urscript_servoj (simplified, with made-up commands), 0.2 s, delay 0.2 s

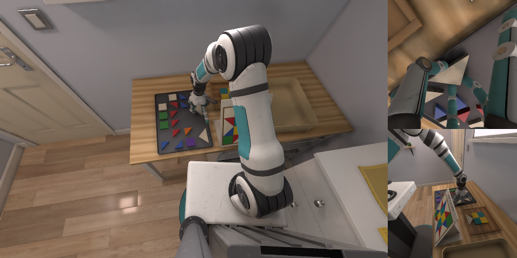R joints -20 43 102 0 34 -81, 561 184 24, 0 0 -100, -20 98 0, 38, tips 0 -27 147, 109 -36 133, 16 22 147, -16 22 147, -110 -36 132. Torso joints 671. Base. Camera 6 191 818, 46 2 -89, 4 -100 0
servoj([-0.3526, 0.7579, 1.7828, -0.0061, 0.6004, -1.4131])
rq_move(193)
set_thumb([0.000, -0.027, 0.147])
set_index([0.109, -0.036, 0.133])
set_middle([0.016, 0.022, 0.147])
set_ring([-0.016, 0.022, 0.147])
set_little([-0.110, -0.036, 0.132])
set_torso([0.671])
set_base([0.000, 0.000, 0.0000])

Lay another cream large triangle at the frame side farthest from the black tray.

servoj([-0.3355, 0.7204, 1.7836, -0.0061, 0.6365, -1.4259])
rq_move(200)
set_thumb([0.000, -0.025, 0.147])
set_middle([0.015, 0.021, 0.146])
set_ring([-0.014, 0.020, 0.147])
set_little([-0.109, -0.036, 0.132])
